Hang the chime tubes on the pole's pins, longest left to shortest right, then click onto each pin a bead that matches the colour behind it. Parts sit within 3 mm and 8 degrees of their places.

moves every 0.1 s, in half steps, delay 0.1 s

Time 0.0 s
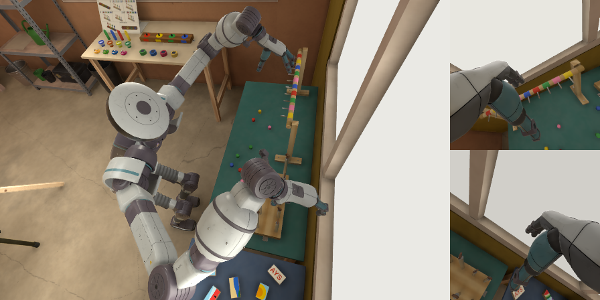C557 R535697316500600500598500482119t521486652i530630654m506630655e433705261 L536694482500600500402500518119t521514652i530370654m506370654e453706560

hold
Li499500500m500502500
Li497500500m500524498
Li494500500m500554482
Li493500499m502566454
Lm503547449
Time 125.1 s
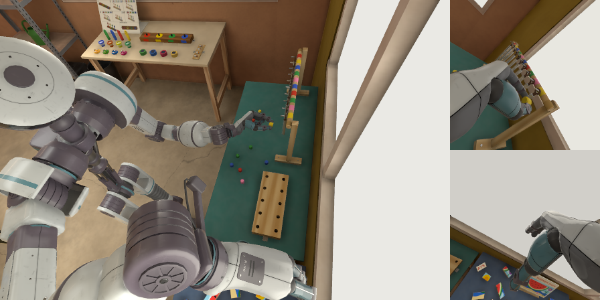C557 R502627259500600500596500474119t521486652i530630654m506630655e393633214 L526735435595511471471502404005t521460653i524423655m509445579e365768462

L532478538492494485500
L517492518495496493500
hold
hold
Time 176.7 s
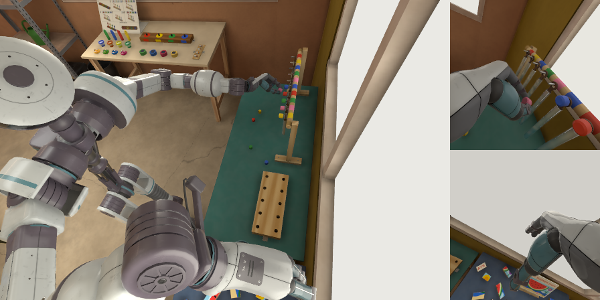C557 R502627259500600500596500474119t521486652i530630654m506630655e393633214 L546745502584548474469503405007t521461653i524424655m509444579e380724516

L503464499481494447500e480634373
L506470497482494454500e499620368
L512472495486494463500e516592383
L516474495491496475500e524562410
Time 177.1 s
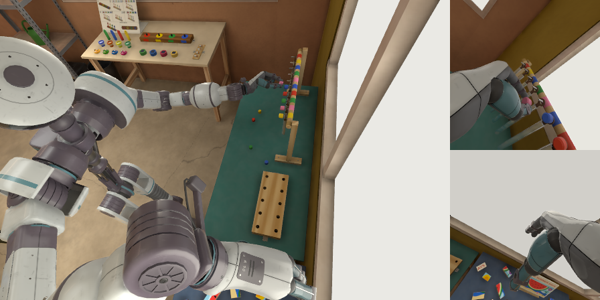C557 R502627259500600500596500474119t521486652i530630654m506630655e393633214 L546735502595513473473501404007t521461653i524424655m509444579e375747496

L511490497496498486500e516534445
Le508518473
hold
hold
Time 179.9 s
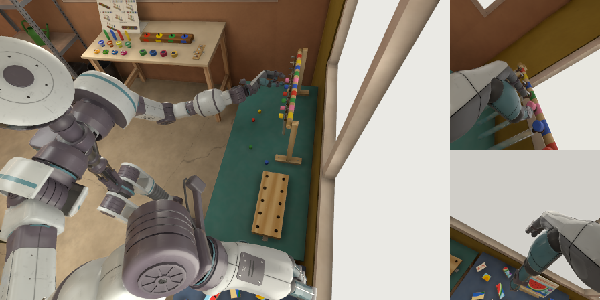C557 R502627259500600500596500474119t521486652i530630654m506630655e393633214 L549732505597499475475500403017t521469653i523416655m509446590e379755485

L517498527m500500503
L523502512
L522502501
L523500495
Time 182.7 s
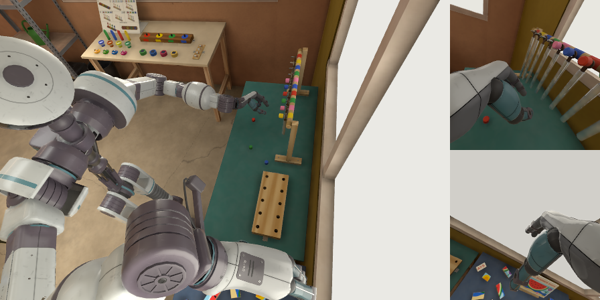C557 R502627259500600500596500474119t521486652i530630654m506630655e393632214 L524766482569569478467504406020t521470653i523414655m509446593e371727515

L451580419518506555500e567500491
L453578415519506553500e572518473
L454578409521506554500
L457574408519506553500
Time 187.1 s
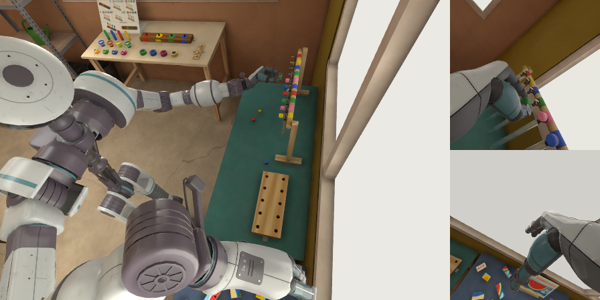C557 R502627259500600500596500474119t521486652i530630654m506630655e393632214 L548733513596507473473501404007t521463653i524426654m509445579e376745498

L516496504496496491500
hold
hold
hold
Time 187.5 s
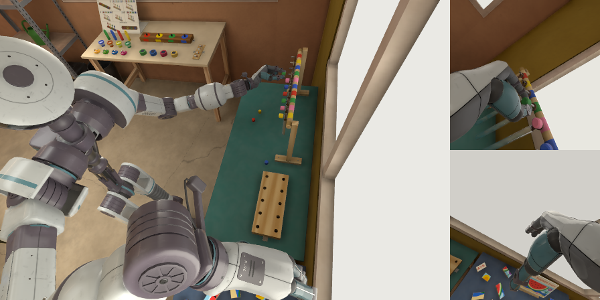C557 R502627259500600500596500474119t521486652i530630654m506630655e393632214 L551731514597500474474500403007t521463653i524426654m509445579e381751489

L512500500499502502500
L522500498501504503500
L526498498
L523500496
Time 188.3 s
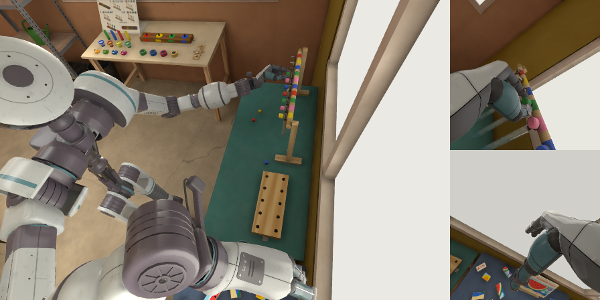C557 R502627259500600500596500474119t521486652i530630654m506630655e393632214 L558731513596501473473500404006t521463653i524426654m509445579e387749490

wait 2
L503500499t501495499i501504499
Lt501500500i500501500
Lt500501500i500499500
hold
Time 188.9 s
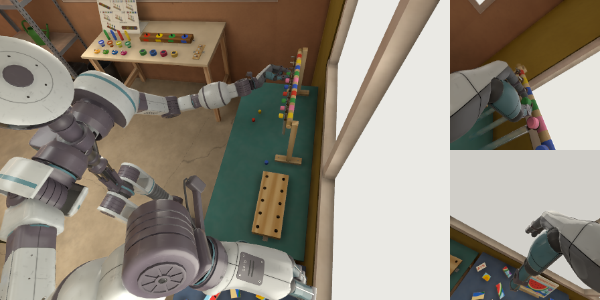C557 R502627259500600500596500474119t521486652i530630654m506630655e393632214 L558731513596502473473500404007t521463653i524426655m509445579e387749490

L503502499t500501500i500499500
Lt500501500i500499500e500494509
L499500502t500505500i499495500m500500501
L495498504i499491499m500502504
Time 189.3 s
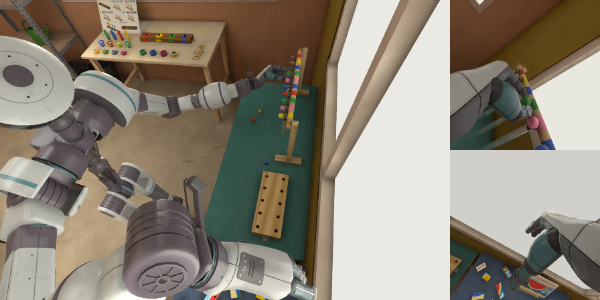C557 R502627259500600500596500474119t521486652i530630654m506630655e393632214 L558732513596502473473500404010t521465653i524424655m509445579e388749490

L482498508i499492500m500501509
L468500512t500500501i499496500
L467502523t500499500m500499508
L478502531t500499500m500500503
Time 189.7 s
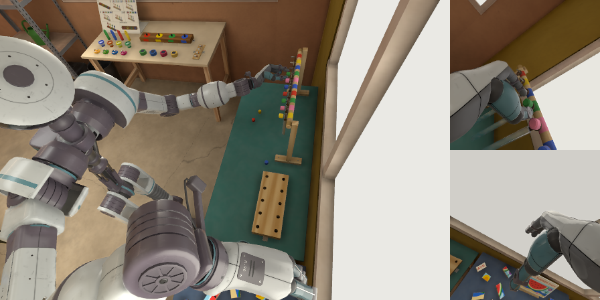C557 R502627259500600500596500474119t521486652i530630654m506630655e393632214 L555731514596502473473500404018t521469653i523416654m509446587e384749492

L500500534499498497500m499500503e505506491
L515504526m499500503e522514476
L523506512
L522500501
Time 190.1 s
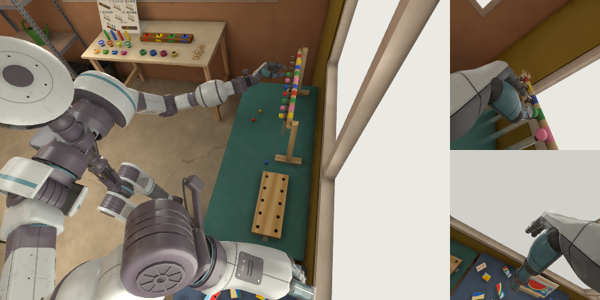C557 R502627259500600500596500474119t521486652i530630654m506630655e393632214 L554732520596501474474500404017t521468653i523416654m508446592e384749491

L523500495m500499500
L527500492
L527502492500498500500
L524504493t502497500
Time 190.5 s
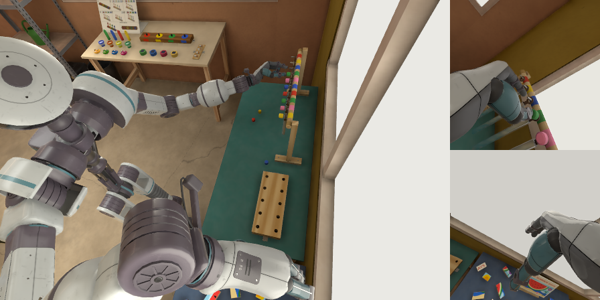C557 R501626259501600500597499474119t521486652i530630654m506630655e393632214 L555731521596500473473500404019t520470653i523416654m508446593e386749491

L509504496
L496502500t502497501
L495502502
L497500501
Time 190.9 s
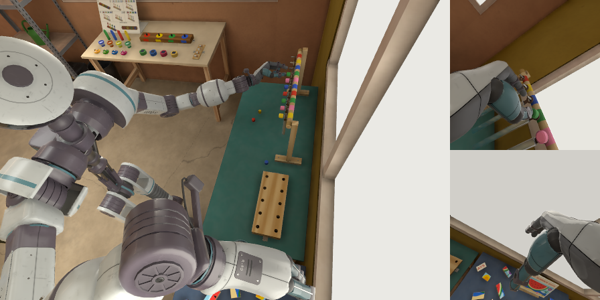C557 R502627259500600500596500474119t521486652i530630654m506630655e393632214 L555732521596500472472500404017t521468653i523416654m508446592e385749491

Lt501499500
hold
Lt500500499
Lt499501500
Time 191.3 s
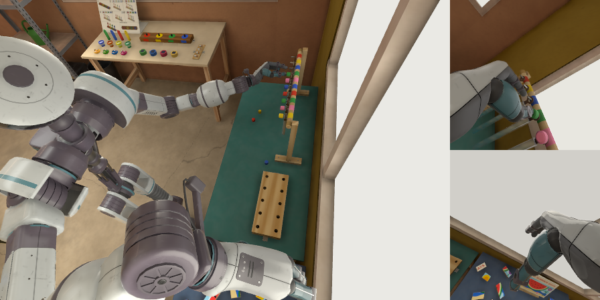C557 R502627258500600500596500474119t521486652i530630654m506630655e393632214 L554732521596500473473500404016t522467654i523416654m508446592e385750490

L500500500
L497500501
hold
hold
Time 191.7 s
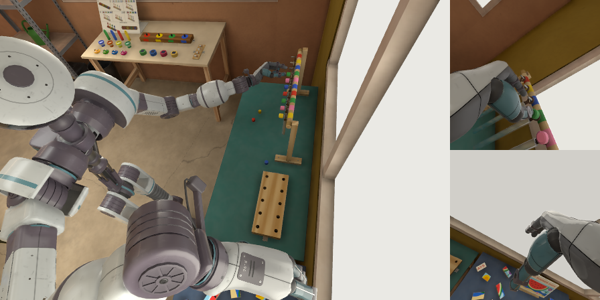C557 R502627259500600500596500474119t521486652i530630654m506630655e393632214 L554732521596500474474500404017t522468654i523416654m508446592e385750490

hold
hold
L487508491503500504500t500502499i500498500
L474518477506502510500
L462538448511504522500t500502500e447474547
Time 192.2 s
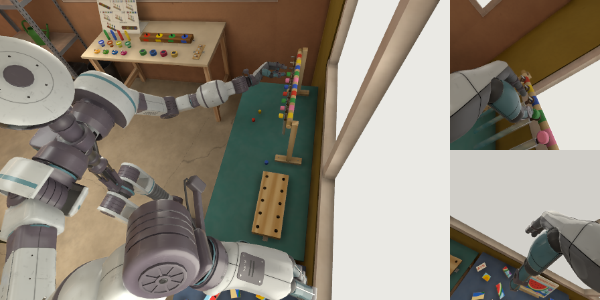C557 R502627259500600500596500474119t521486652i530630654m506630655e393632214 L553732521596501474474500404017t522468653i523415654m508446592e384750490

L463550421513506530500e450458562
L464562403517508536500
L468566396519508540500
L470570392522510544500e497442560
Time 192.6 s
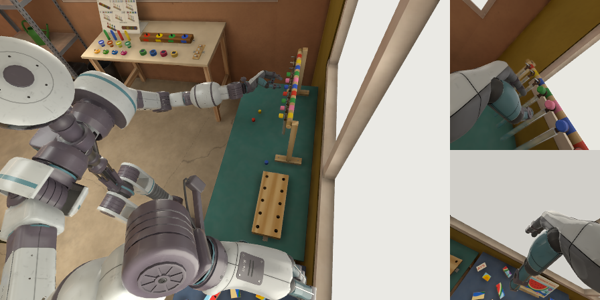C557 R502627259500600500596500474119t521486652i530630654m506630655e393633214 L546743507594521472470503405020t521470653i523414654m508445593e374744499

L470570392521510545500e516438559
L471568393520510547500e534440550
L474570393522510548500e551454532
L474568393523512549500e566466517
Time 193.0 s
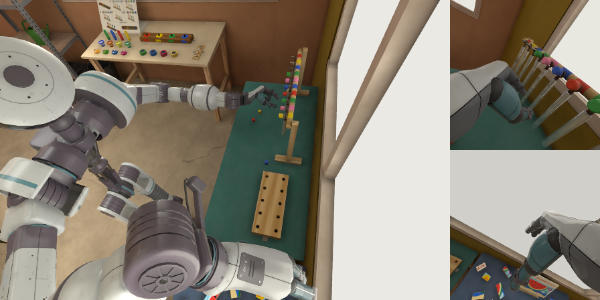C557 R502627259500600500596500474119t521486652i530630654m506630655e393633214 L539758485581551472464506407020t521470653i523414654m508445593e376735508

L475570391522512551500e573482499
L477570392522510551500e581500480
L479566388522510551500e586516460
L477570387522510551500e587530440
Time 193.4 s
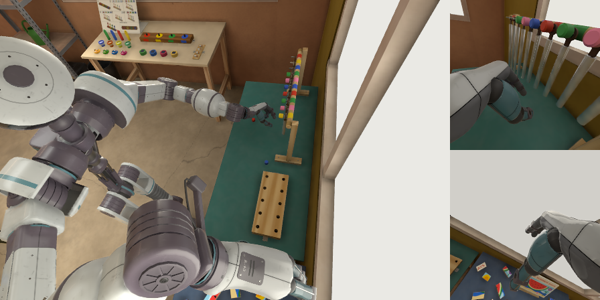C557 R502627259500600500596500474119t521486652i530630654m506630655e393632214 L533773464558578478455507411020t521470653i523414654m508445593e389732508

L479564384521510550500e587538424
L480560382522510548500e585542410
L479564384521510545500e581544401
L483566393519508540500e571540402
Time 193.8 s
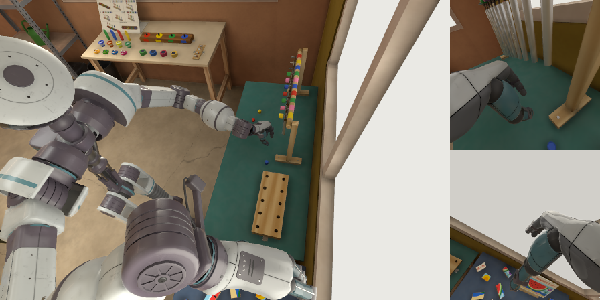C557 R502627259500600500596500474119t521486652i530630654m506630655e393632214 L527788442527596488448504415020t521470653i523414654m508445593e406739494

L487564406516506534500e559534409
L492552432510504524500e541524429
L494538456506502515500
L497520480502502508500
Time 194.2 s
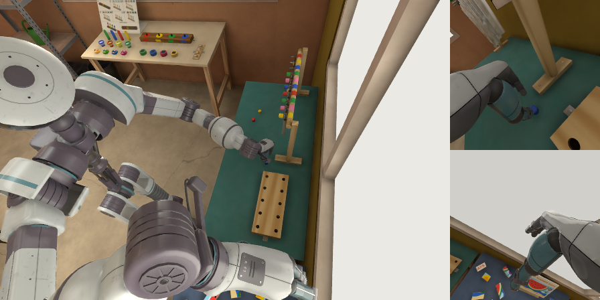C557 R502627258500600500596500474119t521486652i530630654m506630655e393632214 L523800423503600499443501418020t521470653i523414654m508445593e418746477

hold
L502500501500500500500
hold
hold
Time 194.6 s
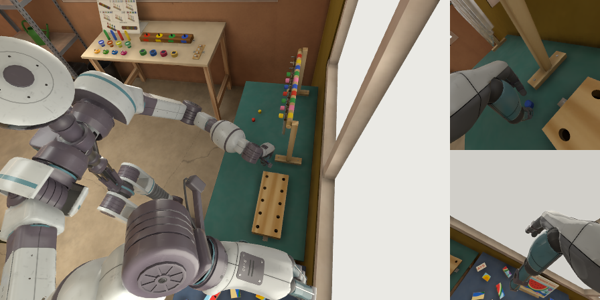C557 R502627259500600500596500474119t521486652i530630654m506630655e393632214 L523803421500600500443500418020t521470653i523414654m508445593e419747474

L497510501t500496500i500502500
L495522504t500494500i500504500
L495528504
L498524504t500495500i500504500
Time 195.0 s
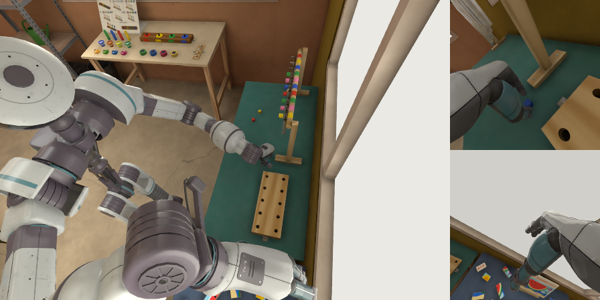C557 R502627258500600500596500474119t521486652i530630654m506630655e393632214 L523805421500600500443500418016t522467653i523415655m508445593e419748473

L500514500t500496500i500504500
Lt500496500
Lt500496500i501504500
Lt500496500i501504500
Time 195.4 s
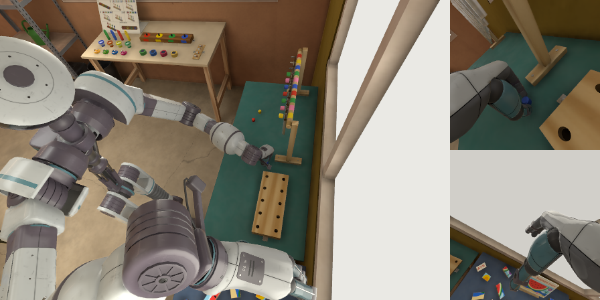C557 R502627259500600500596500474119t521486652i530630654m506630655e393632214 L522808421500600500443500418009t522462653i523420655m508445593e418748473

Lt500499500i500501500
L499498502t500496499i500503499m500500499
L500480504498500499500t501492497i501507498m500501496
L503458511497498496500t500490497i501509497
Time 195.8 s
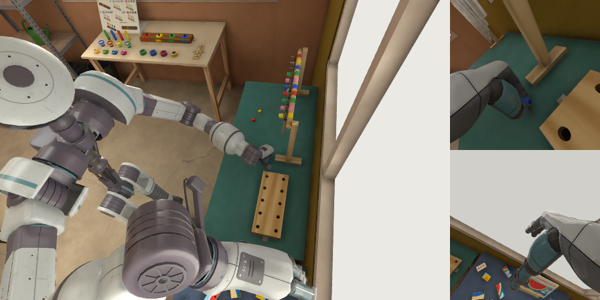C557 R502627259500600500596500474119t521486652i530630654m506630655e393633214 L522808421500600500443500418007t522460654i523421655m508445592e418748473

L509434539493498487500m500500496e488476548
L513424568490496476500t500490497i501510497m500500496e470466577
L515422597486494467500m500500496e451460599
L518428605482492463500t501490498m500500496e439458599
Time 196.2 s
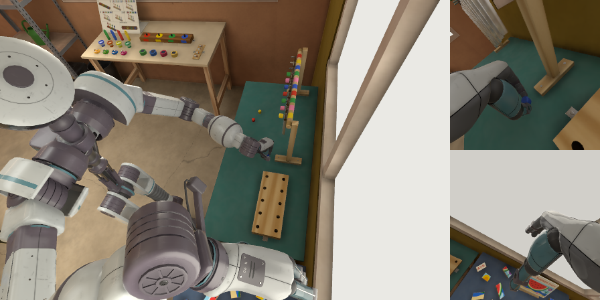C557 R502627258500600500596500474119t521486652i530630654m506630655e393632214 L524797428509600496444502417005t521459653i523422654m508446587e415744482

L519432611480492462500
L522428610481492460500m500500496
L520432609482492458500e427452581
L521434607481492455500t502490497m500500497e425456571
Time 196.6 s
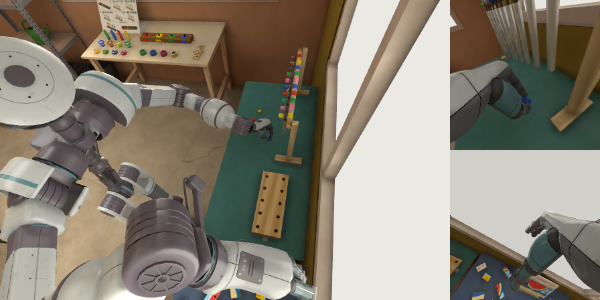C557 R502627259501600500596499474119t521486652i530630654m506630655e393632214 L529782449534593485450505414005t521459653i523422654m508446583e402735500

L522432605479492455500m500499498e424464556
L523434608479492455500e424478539
L523434608478490452500e425496521
L523438608478490452500e430516503
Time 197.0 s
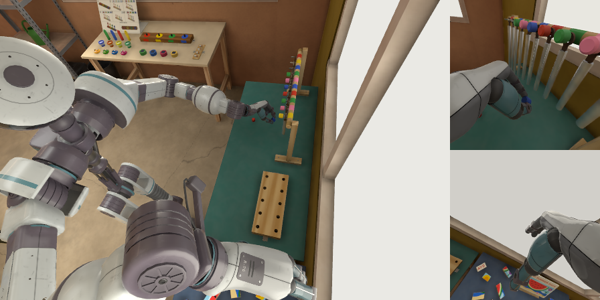C557 R502627259500600500596500474119t521486652i530630654m506630655e393632214 L535767470561575476456507410005t522459653i523422654m509445580e387728512

L524438606479490455500e438534484
L524440606481490455500e450546471
L525440609481490455500e464550462
L524448611481490460500e478552456
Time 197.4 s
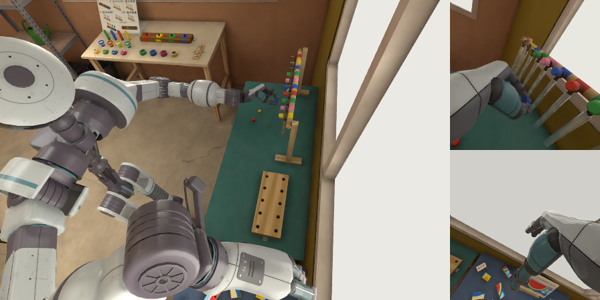C557 R502627259501600500596500474119t521486652i530630654m506630655e393633214 L540753491582549471464506407005t522459653i523422654m509445579e375731512

L526448612482492463500e497548455
L529448609485492465500e514546453
L536454597486490467500e535550444
L544460578485490469500e553556431
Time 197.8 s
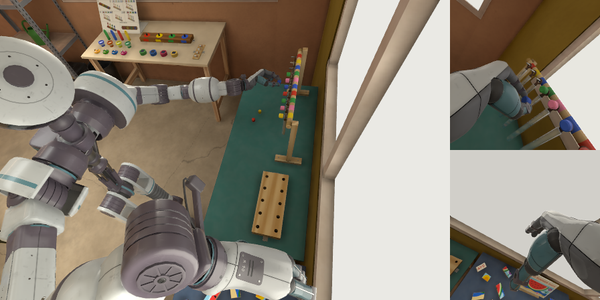C557 R502627259501600500596499474119t521486652i530630654m506630655e393632214 L546740514593522470469503405005t522459653i523422654m509445579e374739505

L543470551488492473500e559552430
L537480529491494479500e553542436
L521490511495496488500e536528456
hold
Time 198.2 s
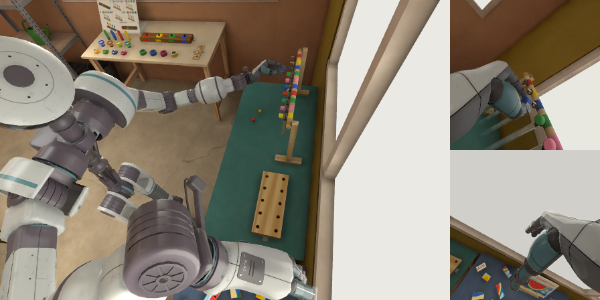C557 R502627259500600500596500474119t521486652i530630654m506630655e393632214 L554732526596502473473500404005t522459653i523422654m509445579e383747494

hold
L501500498
hold
L506500497
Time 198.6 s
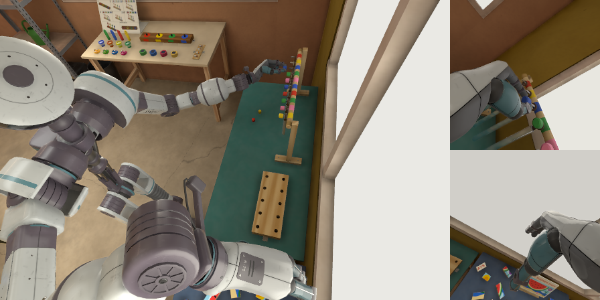C557 R502627259500600500596500474119t521486652i530630654m506630655e393632214 L554731526597500474474500403005t522459653i523422654m509445579e385748492

L514500496498504499500
L519498494498506499500
L522498494
L519500494
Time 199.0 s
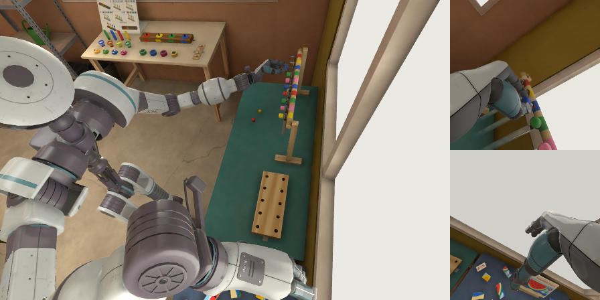C557 R502627259500600500596500474119t521486652i530630654m506630655e393632214 L557731525596499472472500404005t522459653i523422654m509445579e387748492

L519500494
L515500494
hold
L503500499
